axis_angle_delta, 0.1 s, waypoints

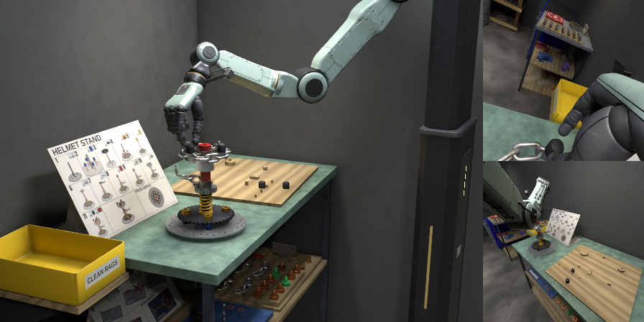R 468 565 281, -16 7 -98, 17 98 4, 13, tips 19 34 149, 20 80 150, 8 52 82, -14 49 74. Camera -607 2163 763, 48 -84 -27, -87 -49 0

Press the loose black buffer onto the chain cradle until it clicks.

position: -0.1 0.0 0.3; rotation: 0.33 -0.94 -0.03 1.4; gripper: 0.9; thumb: 0.0 0.4 0.0; index: 0.0 -0.4 0.0; middle: 0.0 0.0 0.7; ring: 0.0 0.0 0.6
